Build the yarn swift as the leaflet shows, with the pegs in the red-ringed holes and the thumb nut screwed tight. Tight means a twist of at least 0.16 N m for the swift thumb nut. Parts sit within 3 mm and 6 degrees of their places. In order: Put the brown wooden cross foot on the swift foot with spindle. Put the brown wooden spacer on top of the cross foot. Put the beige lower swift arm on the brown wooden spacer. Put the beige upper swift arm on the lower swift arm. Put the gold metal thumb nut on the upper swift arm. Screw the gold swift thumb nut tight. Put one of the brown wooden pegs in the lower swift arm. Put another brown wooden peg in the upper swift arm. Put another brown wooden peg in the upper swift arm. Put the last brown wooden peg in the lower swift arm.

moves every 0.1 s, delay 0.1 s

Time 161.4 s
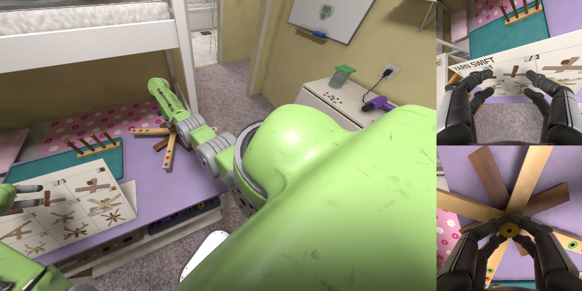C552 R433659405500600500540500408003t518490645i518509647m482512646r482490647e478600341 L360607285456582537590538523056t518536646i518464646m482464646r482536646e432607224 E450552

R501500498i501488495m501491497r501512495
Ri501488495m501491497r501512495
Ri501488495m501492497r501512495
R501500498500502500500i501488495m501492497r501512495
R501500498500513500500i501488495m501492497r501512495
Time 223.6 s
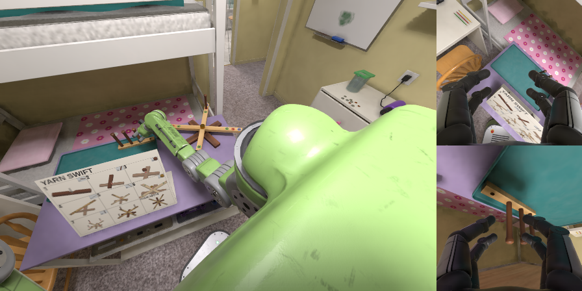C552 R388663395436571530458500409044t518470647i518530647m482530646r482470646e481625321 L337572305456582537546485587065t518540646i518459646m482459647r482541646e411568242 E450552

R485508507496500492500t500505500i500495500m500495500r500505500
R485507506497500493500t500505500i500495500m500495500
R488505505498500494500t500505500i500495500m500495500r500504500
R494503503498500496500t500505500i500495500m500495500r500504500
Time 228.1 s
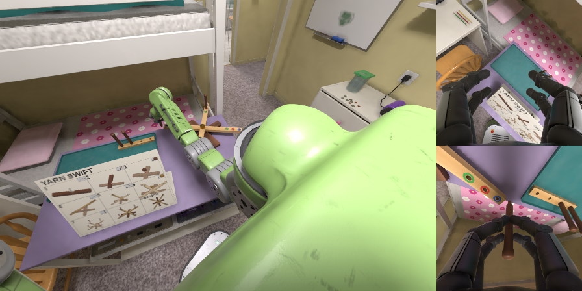C552 R418649417462582544426501433000t518494646i518507646m482513647r482484647e486618328 L337572305456582537546485587065t518540646i518459646m482459647r482541646e411568242 E450552

R530505513499511501500
R519504508500507501500
R509502503500503500500
hold
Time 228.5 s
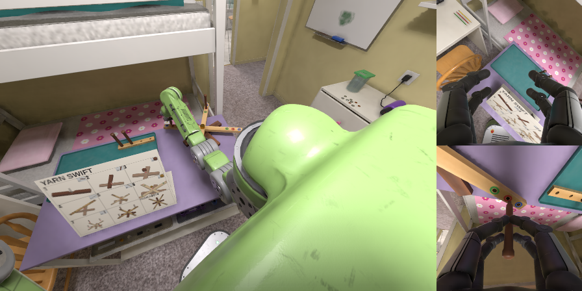C552 R428652421466582547419499442000t518494646i518507646m482513647r482484647e489620329 L337572305456582537546485587065t518540646i518459646m482459647r482541646e411568242 E450552

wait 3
R501499499
Ri500497499
R500499500
hold
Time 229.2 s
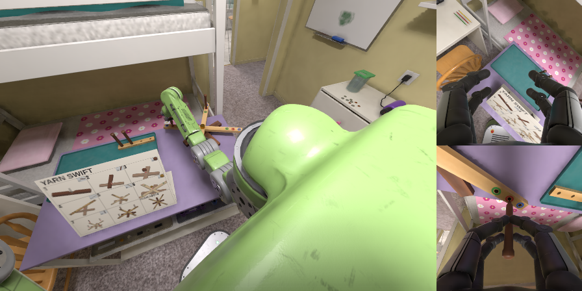C552 R428652421467582547418500442000t518494646i518507646m482513647r482484647e489619329 L337572305456582537546485587065t518540646i518459646m482459647r482541646e411568242 E450552

R500499499i500496498
hold
hold
R499502498502500498500
R498505497503500497500
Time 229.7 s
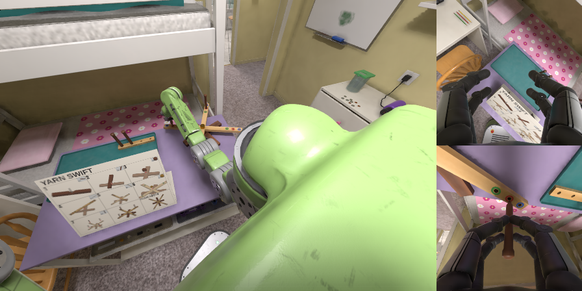C552 R427652421467582547418501442000t518494646i518507646m482513647r482484647e489620329 L337572305456582537546485587065t518540646i518459646m482459647r482541646e411568242 E450552

R499507497
R499506498501500499500
R500507498
R500506498
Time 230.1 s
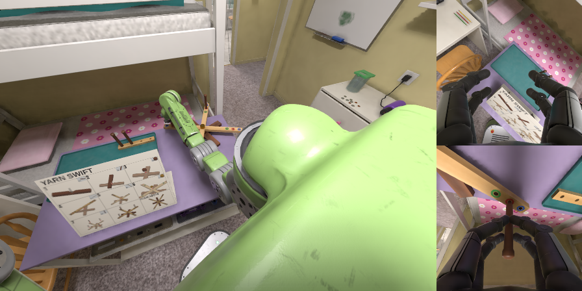C552 R427655421469582549419504442000t518494646i518507646m482513647r482484647e489621328 L337572305456582537546485587065t518540646i518459646m482459647r482541646e411568242 E450552

R501506499
R501505499t500502499
R501503499
hold
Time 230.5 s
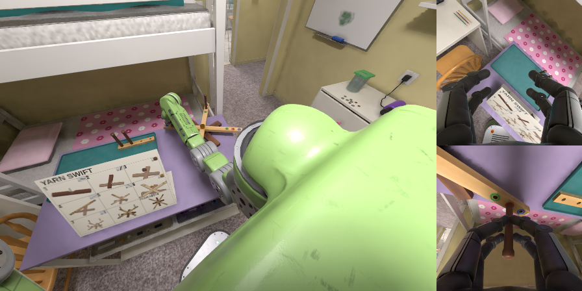C552 R427658421469582549419504442000t518494646i518507646m482513647r482484647e489621327 L337572305456582537546485587065t518540646i518459646m482459647r482541646e411568242 E450552

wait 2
Rt500499499i500499499m500496498r500504498
Rt500488501i500510501m500505500r500496500
Rt500478501i500521501m500515500r500488500
Rt500477500i500523501m500517500r500486500
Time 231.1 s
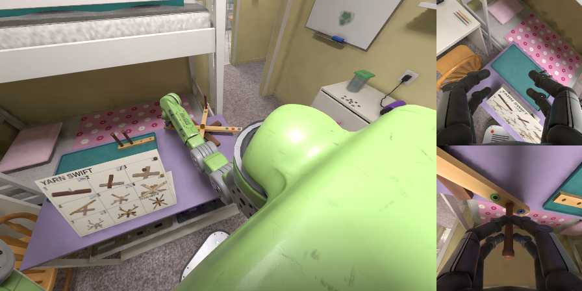C552 R427658421469582549419504442002t518491646i518509646m482514647r482483646e489622327 L337572305456582537546485587065t518540646i518459646m482459647r482541646e411568242 E450552

Rr500489500
hold
Rt500499500
hold
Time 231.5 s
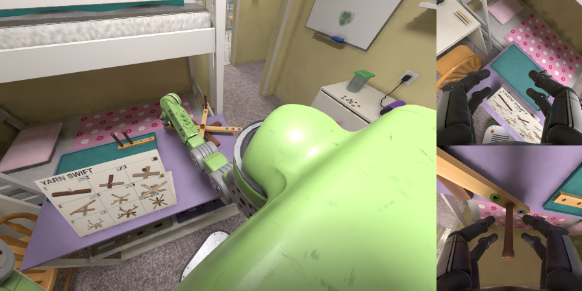C552 R427658421469582549419504442047t518468646i518531647m482530647r482470647e489622327 L337572305456582537546485587065t518540646i518459646m482459647r482541646e411568242 E450552

Ri500499500
Rt500501500
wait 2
R503495494
R506490489
R509484483
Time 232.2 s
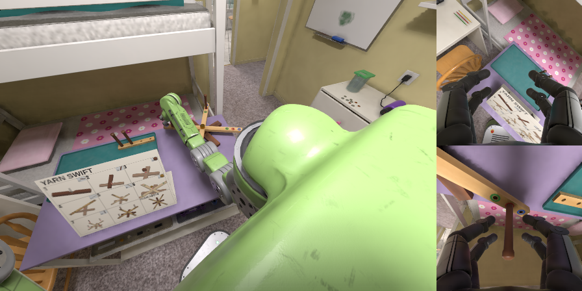C552 R428657420469582549418504442046t518469646i518531647m482531647r482469647e490623326 L337572305456582537546485587065t518540646i518459646m482459647r482541646e411568242 E450552

R510480478500499499500
R507477470500496498500
R501476463500493498500
R493478458501489497500
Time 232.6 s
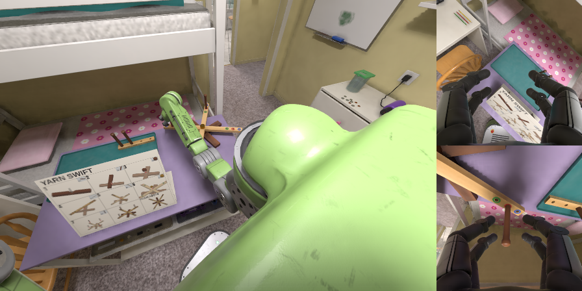C552 R431649409468582548421505439046t518469646i518531647m482531647r482469647e492626319 L337572305456582537546485587065t518540646i518459646m482459647r482541646e411568242 E450552

R486481455502485496500
R478487456503483495500
R473492458503482495500
R469496461503481495500
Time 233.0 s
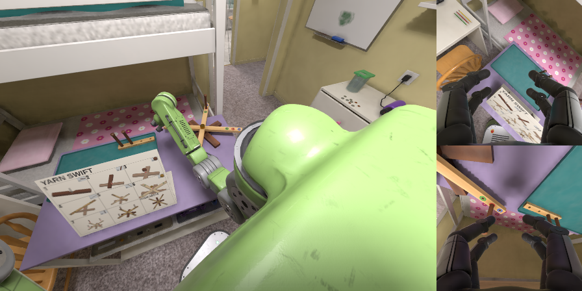C552 R423642391463582544436513424046t518469646i518531647m482531647r482469647e491628312 L337572305456582537546485587065t518540646i518459646m482459647r482541646e411568243 E450552

R469499465503481496500
R472499469503483497500
R477498473502486498500
R484498480501490498500
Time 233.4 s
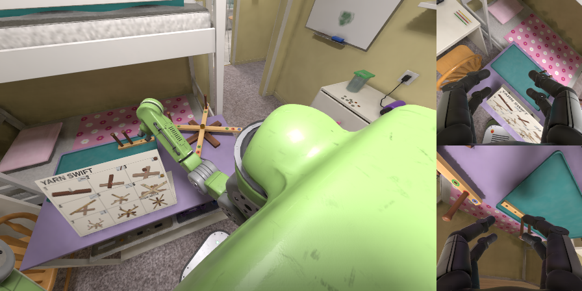C552 R411642377458582538458520411046t518469646i518531647m482531647r482469647e488628308 L337572305456582537546485587065t518540646i518459646m482459647r482541646e411568242 E450552

R491498487501494499500
R496498494
hold
hold
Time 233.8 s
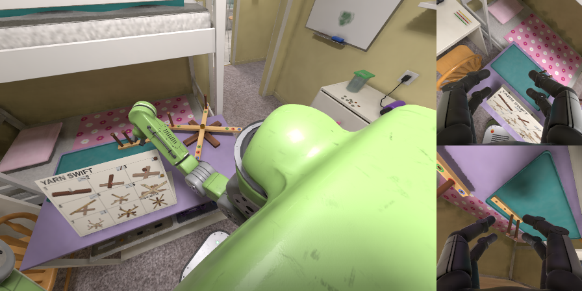C552 R407641372456582536465521409046t518469646i518531647m482531647r482469647e486627307 L337572305456582537546485587065t518540646i518459646m482459647r482541646e411568243 E450552

hold
B501502498
B504509492
B508519483
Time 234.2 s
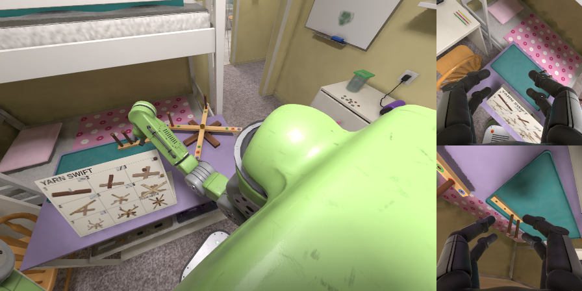C552 R407641372456582536465521409046t518469646i518531647m482531647r482469647e486627307 L337572305456582537546485587065t518540646i518459646m482459647r482541646e411568242 E450552

B513529473
B518538465
B522546458
B525552452
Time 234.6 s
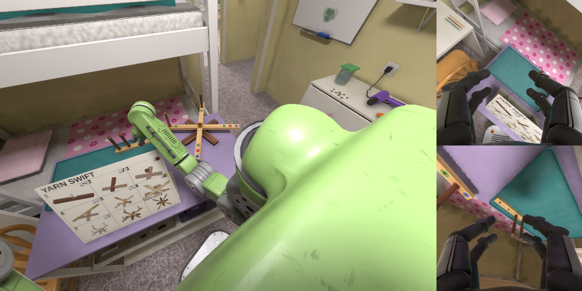C552 R406641372456582536465521409046t518469646i518531647m482531647r482469647e486627308 L336572305456582537546485587065t518540646i518459646m482459647r482541646e411568242 E450552

B527556448
B529559444
B530560442
B530561442
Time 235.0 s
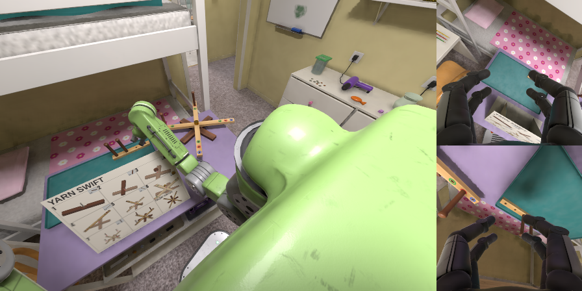C552 R407641373456582536465521409046t518469646i518531647m482531647r482469647e488627309 L337572305456582537546485587065t518540646i518459646m482459647r482541646e413568242 E450552

B529560444
B527556447
B525551452
B522546458
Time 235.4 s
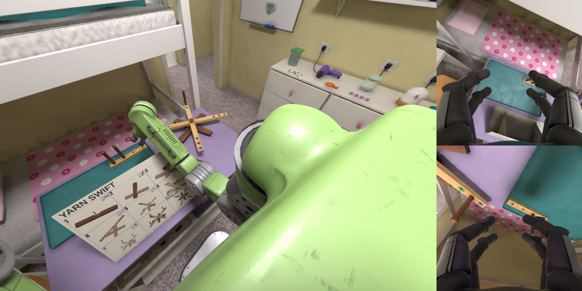C552 R407641373456582536465521409046t518469646i518531647m482531647r482469647e488627309 L337572305457582537546485587065t518540646i518459646m482459647r482541646e414568243 E450552

B518538465
B513529472
B509519481
B504510491
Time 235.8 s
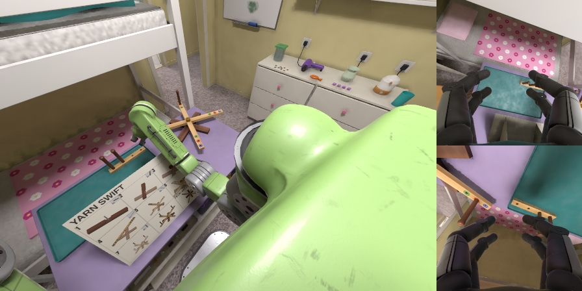C552 R408641373456582536465521409046t518469646i518531647m482531647r482469647e488628308 L338572305457582537546485587065t518540646i518459646m482459647r482541646e413568243 E450552

hold
hold
hold
hold
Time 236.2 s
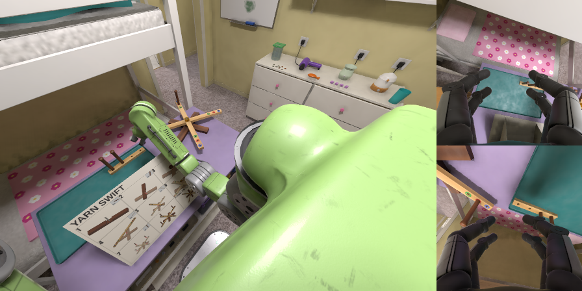C552 R407641372456582536465521409046t518469646i518531647m482531647r482469647e486627307 L337572305456582537546485587065t518540646i518459646m482459647r482541646e410568242 E450552

hold
hold
hold
hold
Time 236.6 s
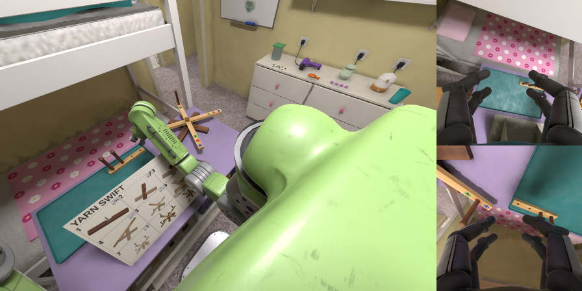C552 R407641373456582536465521409046t518469646i518531647m482531647r482469647e487627307 L337572305456582537546485587065t518540646i518459646m482459647r482541646e411568243 E450552

R498500498499498499500
R492501496498496498500
R483503493496492497500
R476505490494489496500
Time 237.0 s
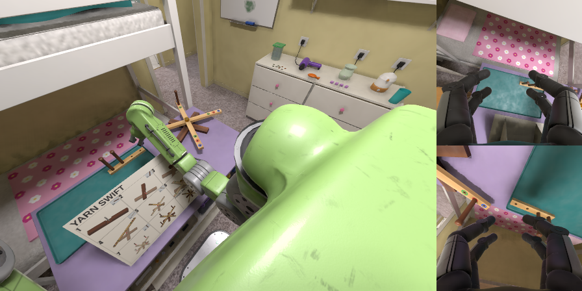C552 R404642371456584532470520407046t518469646i518531647m482531647r482469647e485626308 L337572305456582537546485587065t518540646i518459646m482459647r482541646e411568243 E450552

R470507488493485496500
R465509486492483496500
R463514486491483497500
R462518488491484498500
